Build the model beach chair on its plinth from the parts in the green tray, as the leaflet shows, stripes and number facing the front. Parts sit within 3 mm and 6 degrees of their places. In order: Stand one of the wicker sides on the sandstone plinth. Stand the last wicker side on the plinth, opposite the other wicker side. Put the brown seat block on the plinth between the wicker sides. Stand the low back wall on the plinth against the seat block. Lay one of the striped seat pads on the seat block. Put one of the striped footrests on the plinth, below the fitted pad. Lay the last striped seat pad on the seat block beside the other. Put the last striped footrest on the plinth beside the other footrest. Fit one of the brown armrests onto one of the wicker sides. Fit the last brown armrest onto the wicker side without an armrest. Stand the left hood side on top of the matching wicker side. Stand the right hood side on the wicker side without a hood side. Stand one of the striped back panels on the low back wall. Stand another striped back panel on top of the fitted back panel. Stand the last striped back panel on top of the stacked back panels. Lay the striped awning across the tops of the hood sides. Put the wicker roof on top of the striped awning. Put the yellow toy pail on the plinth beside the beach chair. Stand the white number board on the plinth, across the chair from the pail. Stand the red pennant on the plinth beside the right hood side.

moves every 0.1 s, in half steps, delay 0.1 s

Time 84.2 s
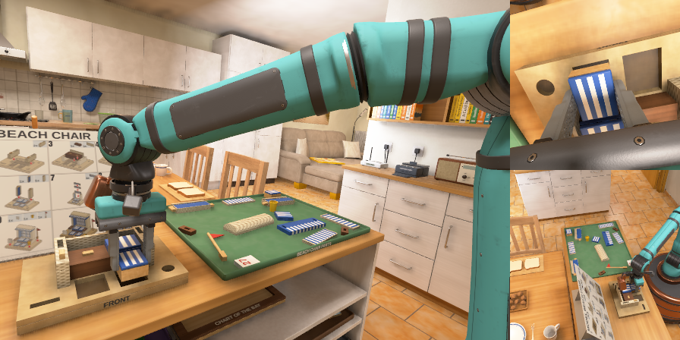C511 R449571366500600500421500439045

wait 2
R502498498
R502502498
R504506497
R504510497
R502512498
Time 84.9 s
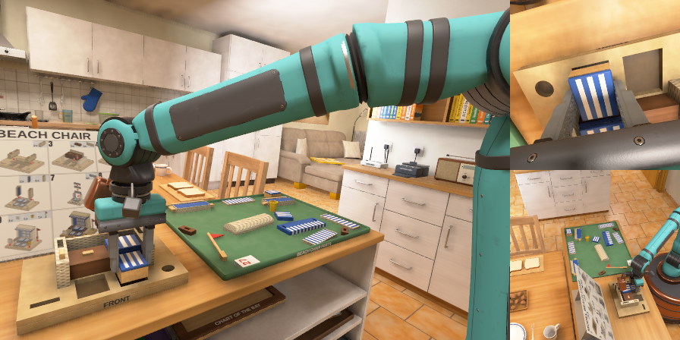C511 R449572366500600500421500439045

R502512498
R502512500
R502510500
hold
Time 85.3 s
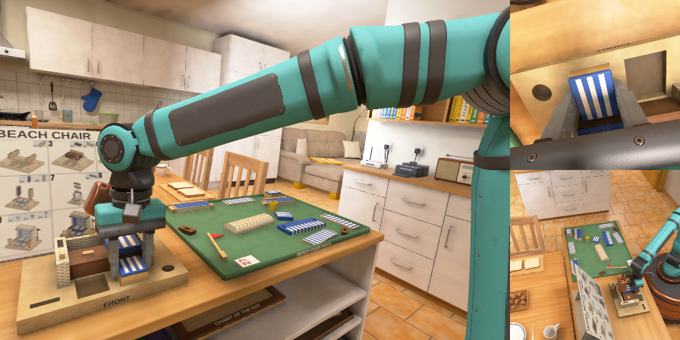C511 R449575366500600500421500439045

hold
hold
R502500498500500500510
R502498498500500500507
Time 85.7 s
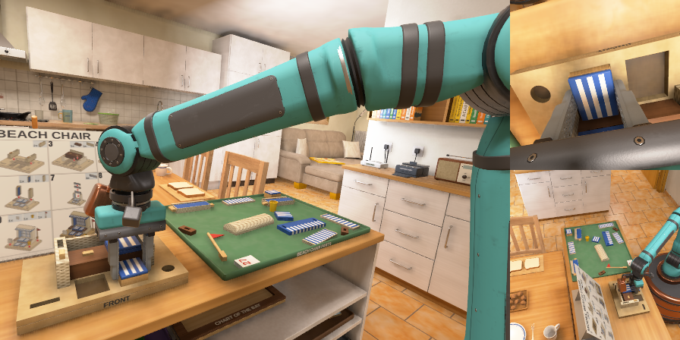C511 R449575366500600500421500439049

hold
hold
R502492500
R502478500
R502456500
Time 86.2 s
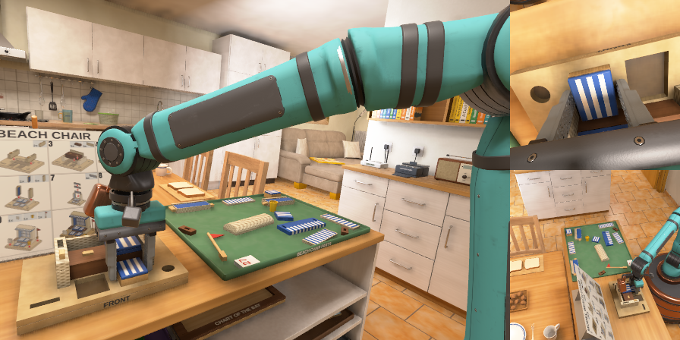C511 R449575366500600500421500439052

R502428500
R505412503
R514414512500502500500
R526428530500504500500
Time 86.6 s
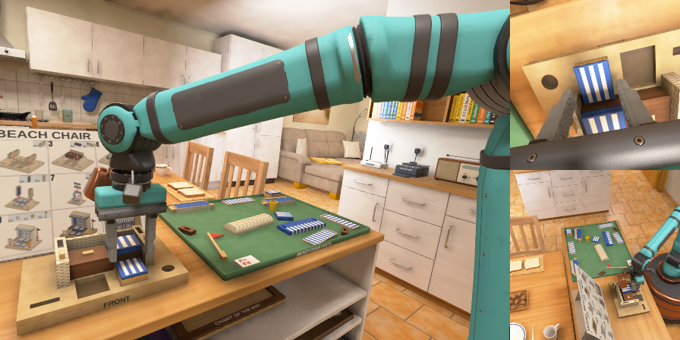C511 R449563367500600500420500439052

R550450560500508500500
R572464590500512500500
R593478615500516500500
R604486629500518500514
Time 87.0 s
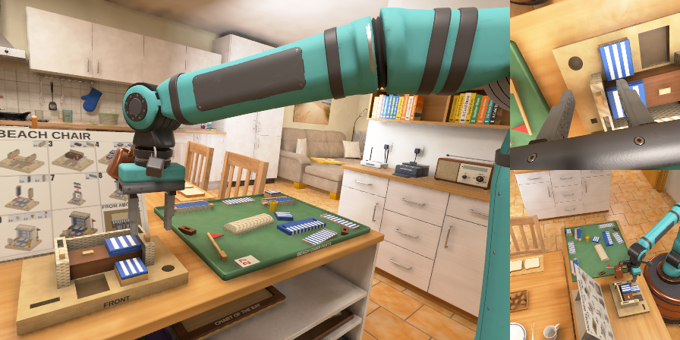C511 R459556379500600499417499444052

R611494638502520500500
R614498641502520500500
R615504643502520500500
R615508643502520498500
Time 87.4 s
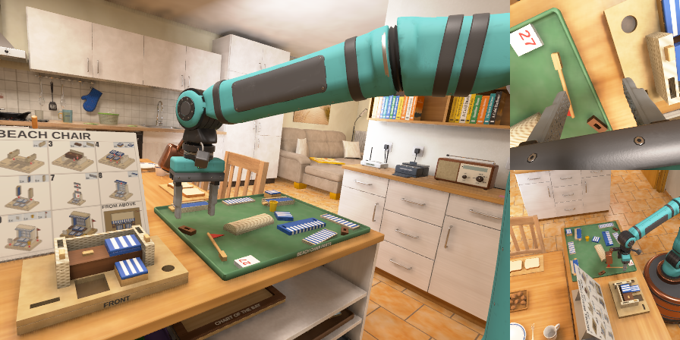C511 R476556402499600499411499454066

R615510643502520498500
R615512643502518498500
R615514643502518500500
R615518643502520500500
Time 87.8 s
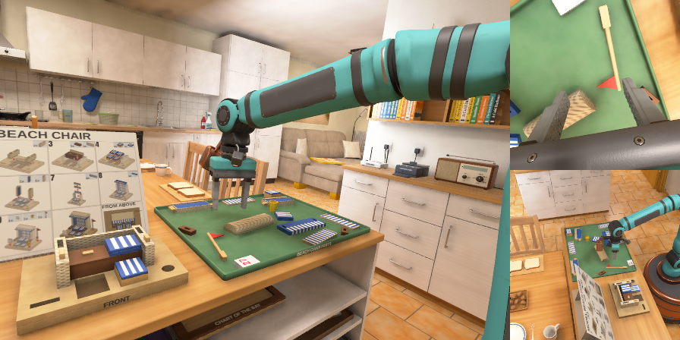C511 R494558425499600499407499463066

R615520643502520500500
R614522641502520498500
R614526641504518497500
R612528640504518497500
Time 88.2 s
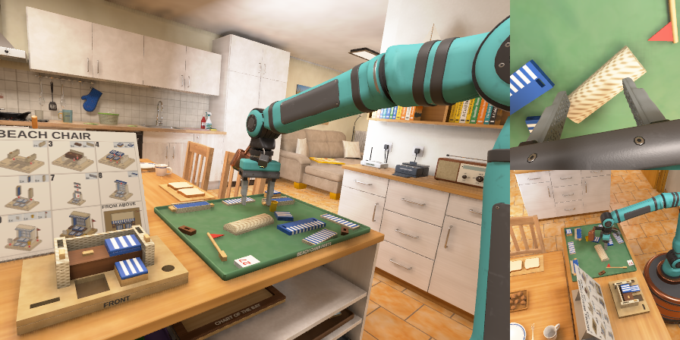C511 R512561448499600499403499474066

R609532634502518500500
R601534623502518500500
R585536606502514500500
R569536585502512498500
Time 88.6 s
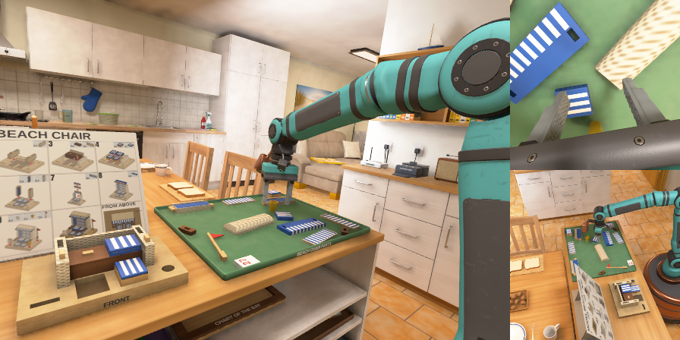C511 R528567468499600499401499483066

R548534558
R529528535
R514518518
hold
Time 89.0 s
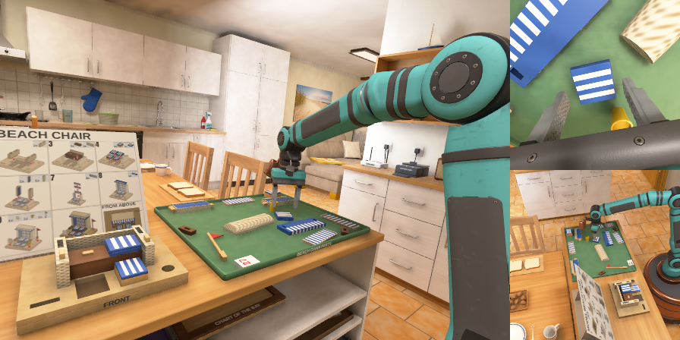C511 R534572476500600499401500487066

R502500502
hold
hold
R500508500
R500520500
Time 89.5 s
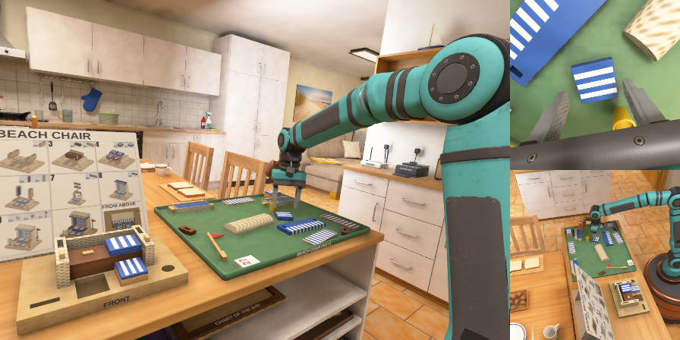C511 R534572476500600500401500487066

R500532500
R500540498
R500536498
R502528498
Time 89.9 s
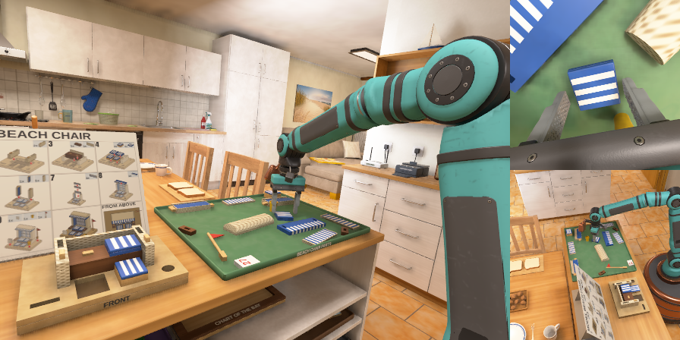C511 R534578477500600500401500487066

R502514498
R502506498500500500460
R500500498500500500460
R500500500500500500460
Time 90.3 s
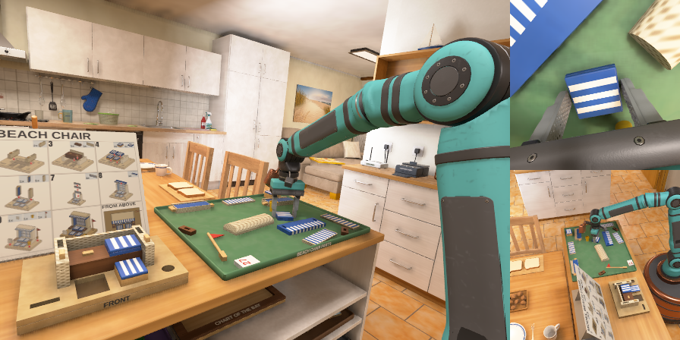C511 R534581476500600500401500487055

R500498500502500500490
R502496500502500500490
R502484498500500500490
R500466498
R495442493500502502500
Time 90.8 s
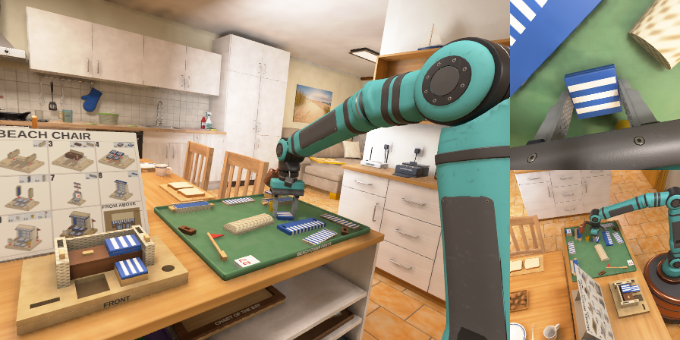C511 R534579476500600500401500487055

R484426483500504502500
R462424458500512500500
R434428431500518500500
R409438405500526500500
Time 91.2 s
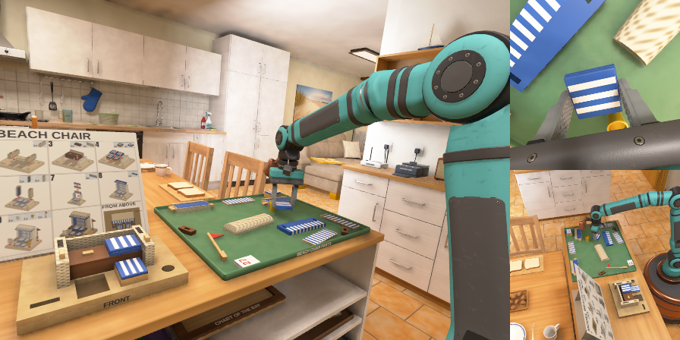C511 R528568471500600500400500492055

R393448388500530500500
R384456381500534500500
R379464376498534500500
R377470375498534502500
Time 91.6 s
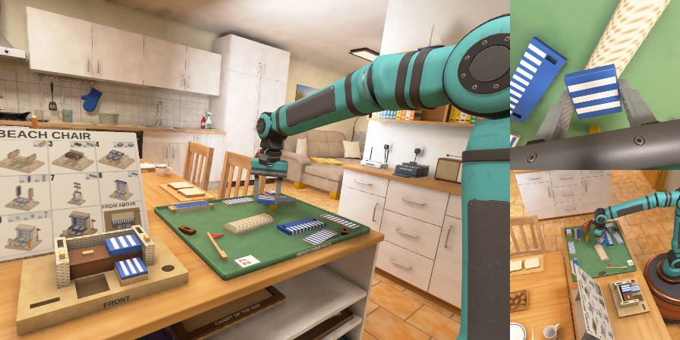C511 R511560453501600501400501510055

R377474375498534502500
R376478373498536502500
R376480373498536500500
R376484373498536500500
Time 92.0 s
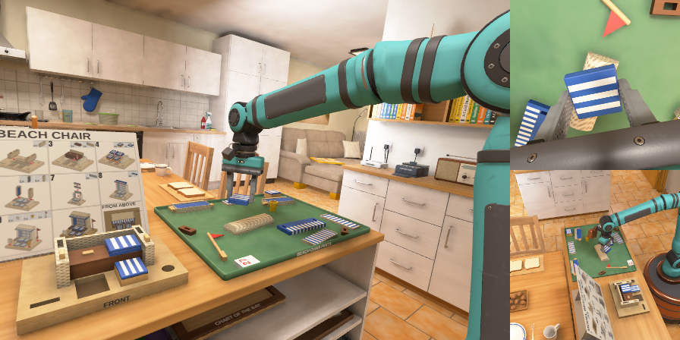C511 R491557433500600501404500529055

R376486373498534500500
R376490373498534502500
R376492373498534502500
R374494373498536502500
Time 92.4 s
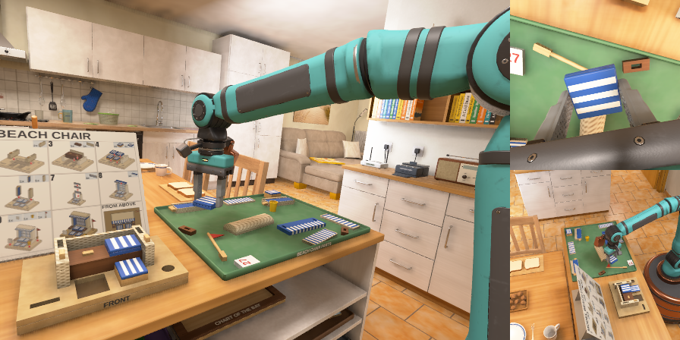C511 R471555413500600500412500547055

R374496371498536502500
R374498371498536500500
R376502373498536500500
R377506375498534500500
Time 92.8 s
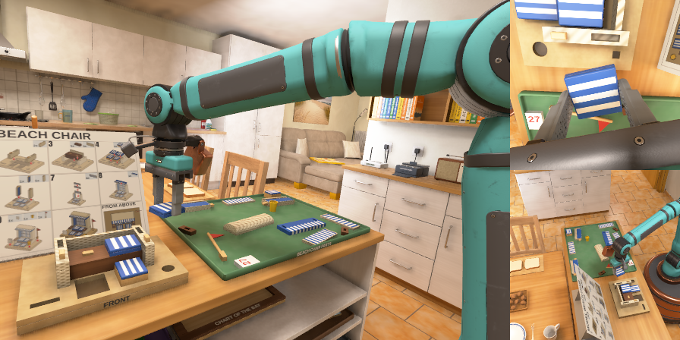C511 R450555393500600500423500564055

R384510380498532502500
R394514392500530502500
R411520407500526502500
R434532431498518500500
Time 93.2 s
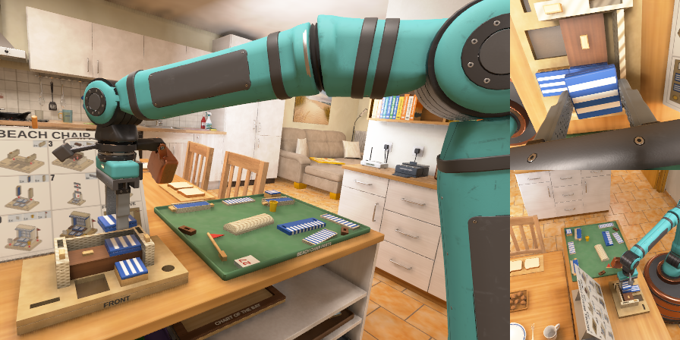C511 R433557375500600501435499576055

R457540455498512500500
R477542478
R492534489
R499522496
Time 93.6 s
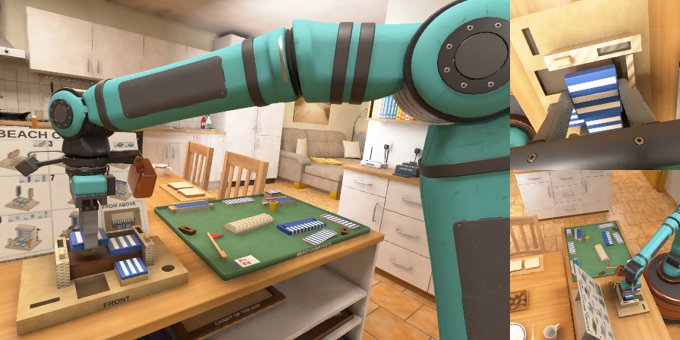C511 R427564370500600500439500579055

R502510498
hold
hold
hold
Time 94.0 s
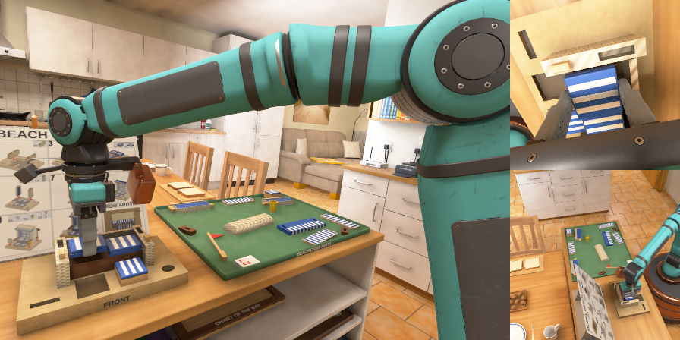C511 R427566369500600500439500579055

hold
R502500500
R502504500
R502508500
R502512498
R502512498
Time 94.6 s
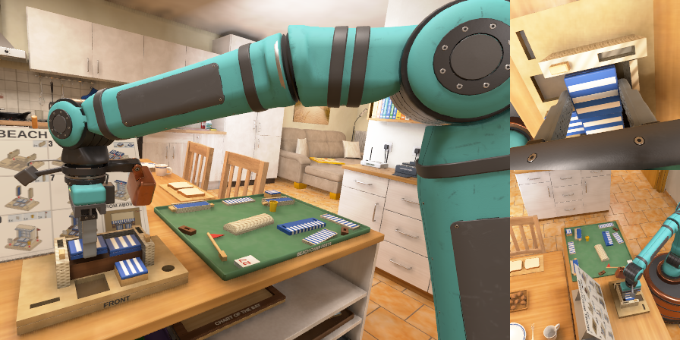C511 R427567369500600500439500579055

R502512498
hold
hold
hold
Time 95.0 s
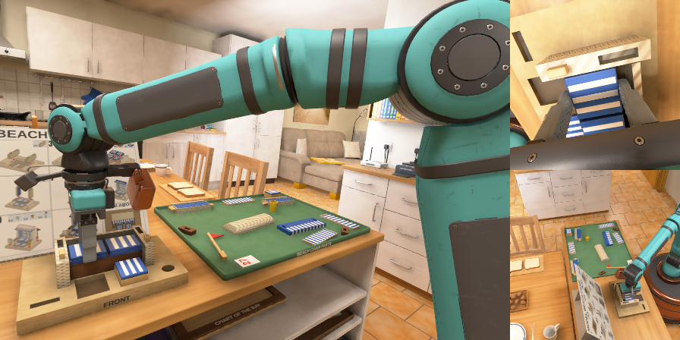C511 R427569369500600500439500579055

R504498499500500500510
R502498500500500500507
hold
hold
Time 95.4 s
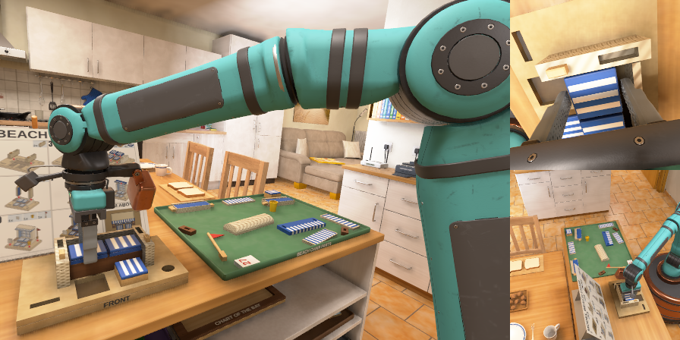C511 R427569369500600500439500579062

R502496498
R502484498
R502468498
R504450501
R507438505
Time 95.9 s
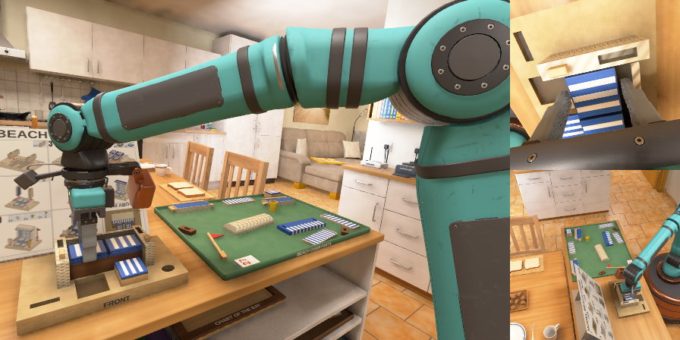C511 R427566369500600500439500579062

R519440527
R534450553
R557464587
R573474616500498500489
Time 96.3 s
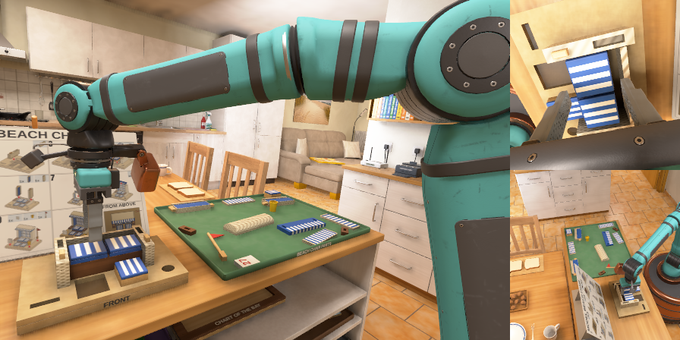C511 R430558375500600500439500579062

R587482636
R593486647
R598490651
R598494652
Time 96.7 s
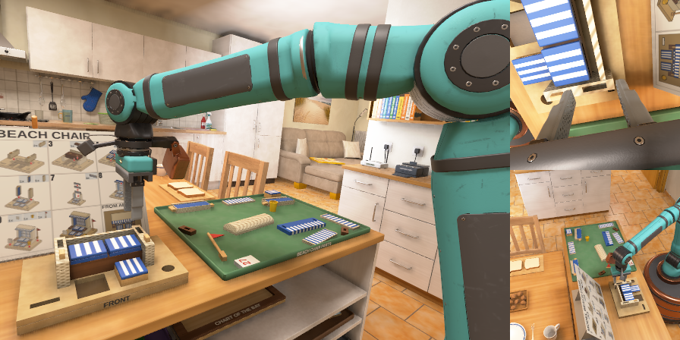C511 R443555396500600499438501579051

R598498652
R598500652
R598500654
R598502654
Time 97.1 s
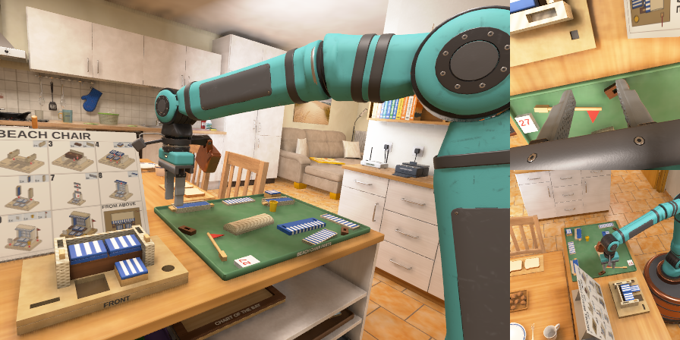C511 R458555421500600499438501579051

R596502655502498500500
R596504655
R598506654
R598508654
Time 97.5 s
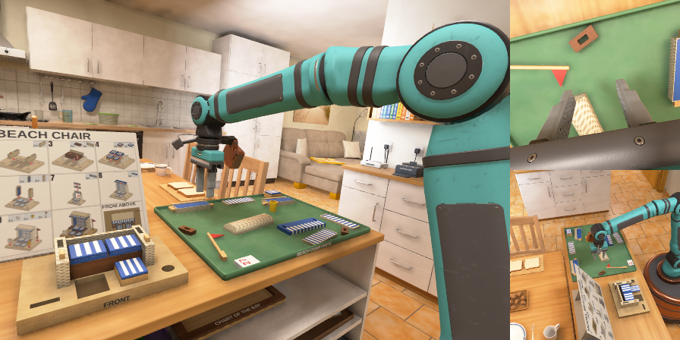C511 R473556446500600499438501578051

R598508654
R596510655
R598510654
R598512654
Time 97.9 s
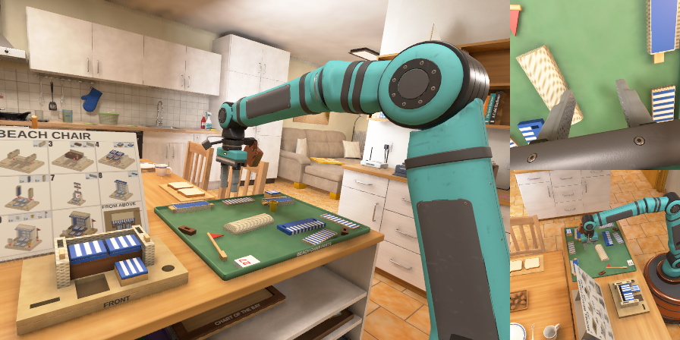C511 R488557471500600499438500578051

R598514654502498500500
R596516655
R596518653
R596520653
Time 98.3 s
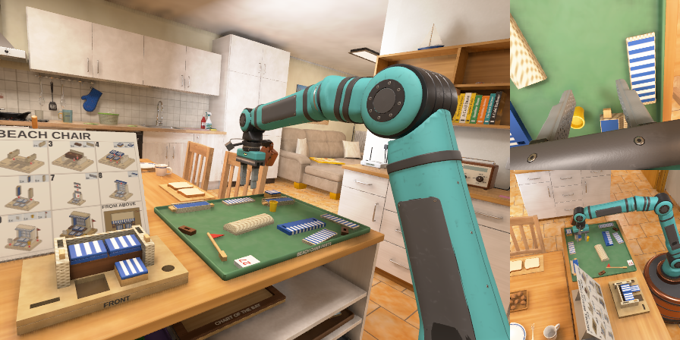C511 R504560496499600499437500578051

R593522649
R590526642
R579528626
R567528605
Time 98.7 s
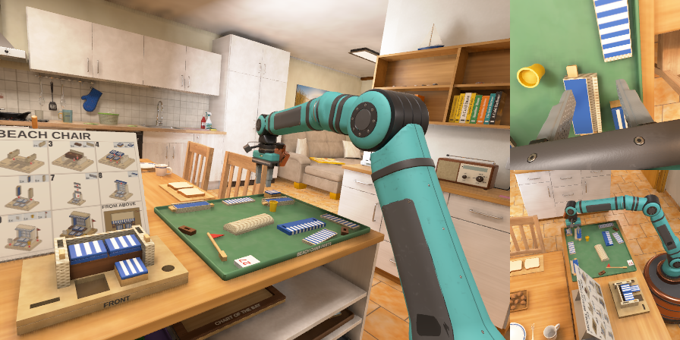C511 R518564520499600499437500578051

R549526576
R534526549
R519518527
hold
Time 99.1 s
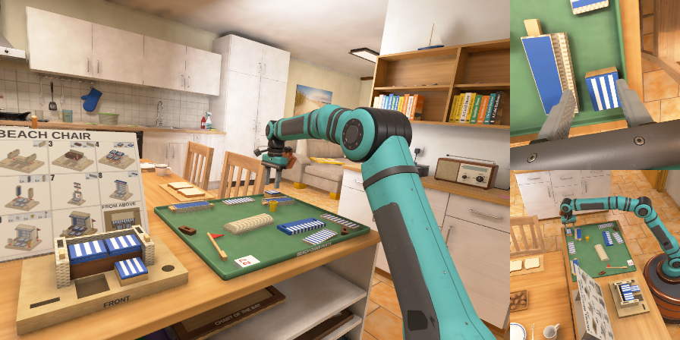C511 R526568532500600499437500578051

R503502504
hold
hold
hold
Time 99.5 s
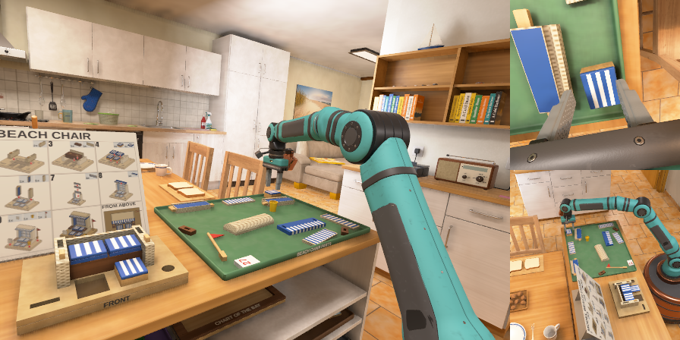C511 R526569533500600500437500578051

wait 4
R496506503
R495516505
R493530507
R497538505
R498534502
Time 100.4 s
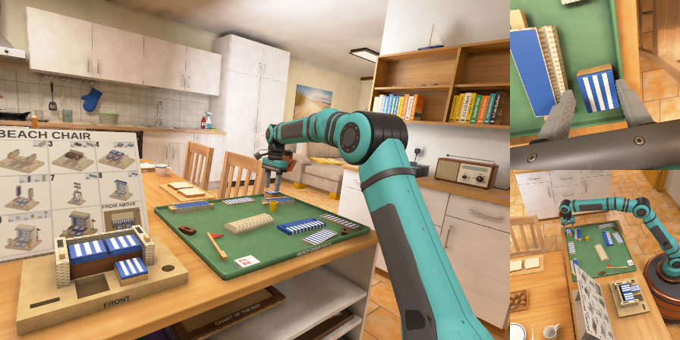C511 R525573534500600500437500578051

R500526500
R500516498
hold
R502502498
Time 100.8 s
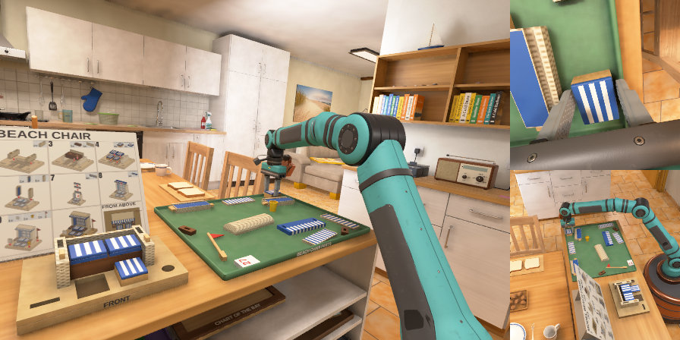C511 R525578534500600500437500578051

hold
R502498500500500500460
R502496500500500500460
R500498500500500500460
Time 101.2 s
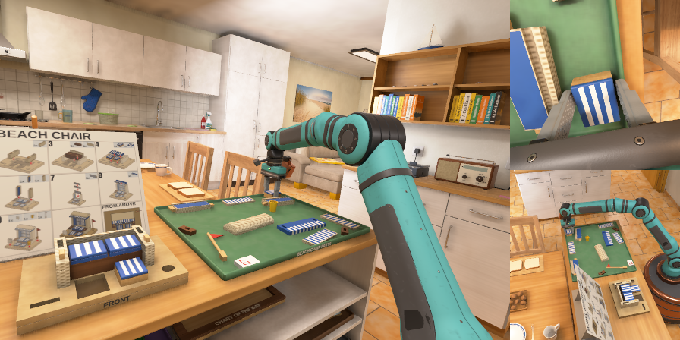C511 R525578534500600500437500578045

R500496498500500500490
R500496498500500500490
R502496498500500500490
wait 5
R500482498
R500466498
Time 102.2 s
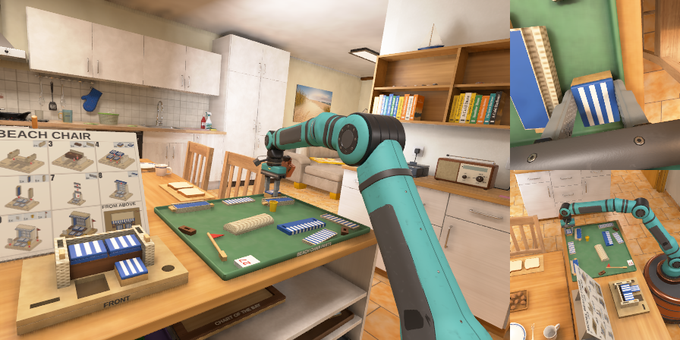C511 R525578534500600500437500578045

R499446492502498500500
R496436478500496500500
R488436447500488500500
R478442415500482500500
